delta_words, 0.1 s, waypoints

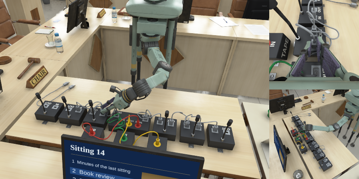R -140 746 831, -74 66 13, 19 1 98, 14. Base. Camera 827, 1 60 80, 100 -1 0

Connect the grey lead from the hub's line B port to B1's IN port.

R left 2 down 18 near 1 tipright 2 close 14 B500500499
